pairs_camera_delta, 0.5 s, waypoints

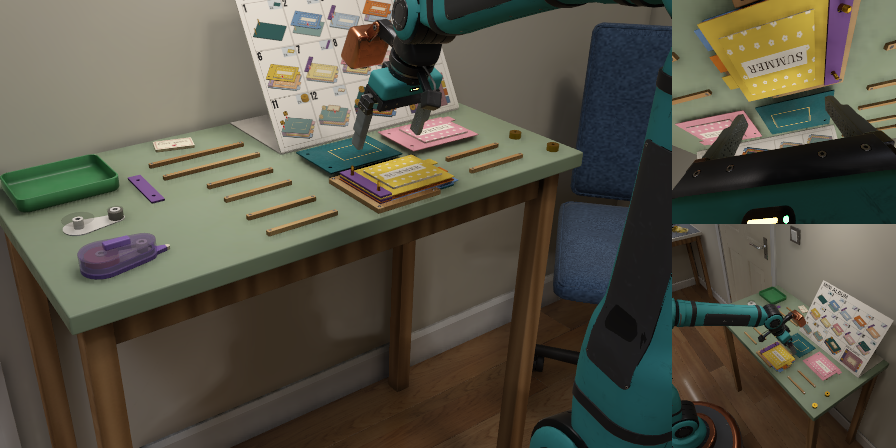R 86 -148 1299, -20 69 69, -83 25 -49, 109. Camera 1340, 0 -89 -46

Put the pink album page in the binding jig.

position x=+90 y=-66 z=+153 rotation rx=-0.5 ry=+1.5 rz=-0.2 grip=+1
